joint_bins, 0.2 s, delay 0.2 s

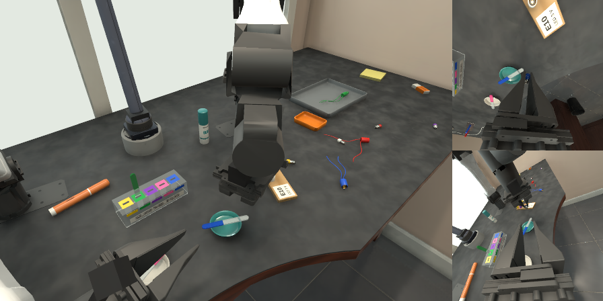R joints 7 45 80 88 15 71, 423 -78 143, -26 94 -22, 95 20 -26, 23. L joints 37 25 84 69 89 -27, 351 102 75, 2 -4 -100, 90 44 0, 9. Camera 623 -146 447, -66 43 -61, 54 84 0

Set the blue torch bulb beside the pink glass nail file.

128 128 128 128 128 128 77 153 149 104 133 127 109 18
